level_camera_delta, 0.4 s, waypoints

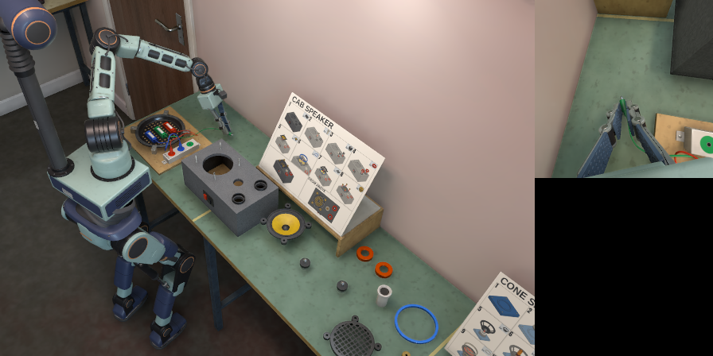R -157 1479 1685, 34 92 -20, -44 -3 -90, 11. Base. Camera 1532, 1 72 69, 100 -1 0

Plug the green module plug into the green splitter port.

R491474496508491534490 B500500500
